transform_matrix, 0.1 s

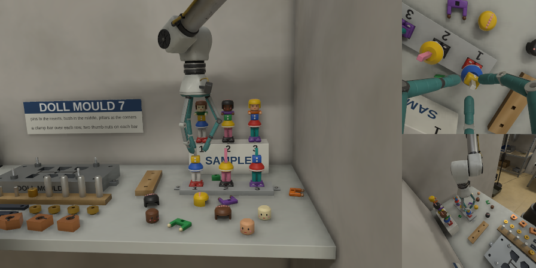R 355 -511 121, 0 1 -100, 30 95 1, 31, tips 0 -21 199, 19 11 200, -19 11 200. Base. Camera -541 -339 344, 96 -20 -20, -21 -98 -3
matrix: -0.955 0.298 -0.002 0.355 0.298 0.955 0.007 -0.511 0.004 0.006 -1.000 0.121; gripper: 0.031; thumb: 0.000 -0.021 0.199; index: 0.019 0.011 0.200; middle: -0.019 0.011 0.200
base: 0.000 0.000 0.000

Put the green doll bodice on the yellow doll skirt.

matrix: -0.983 0.180 -0.036 0.374 0.179 0.984 0.021 -0.540 0.040 0.015 -0.999 0.139
